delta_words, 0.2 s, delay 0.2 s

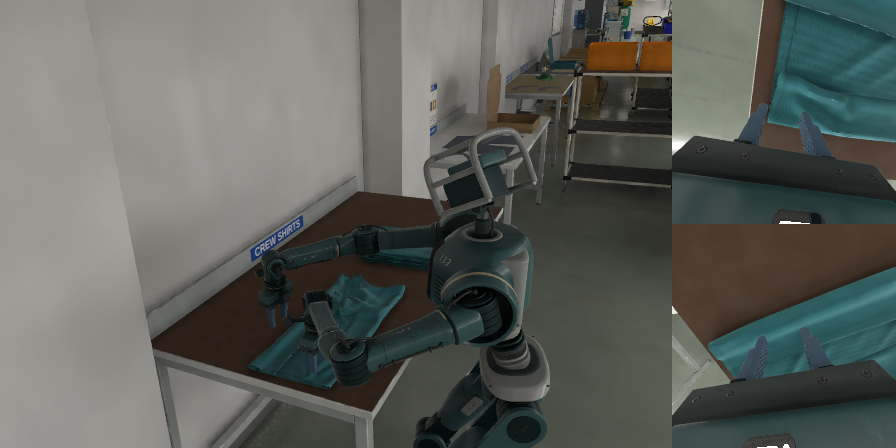R -227 930 1570, -2 99 11, 58 -8 81, 46. L -96 956 1363, -4 99 11, 45 -8 89, 45. Base. Camera 1829, -2 37 93, 100 5 0

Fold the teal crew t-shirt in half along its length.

R right 0 L right 11 away 56 cw 4 B503522538
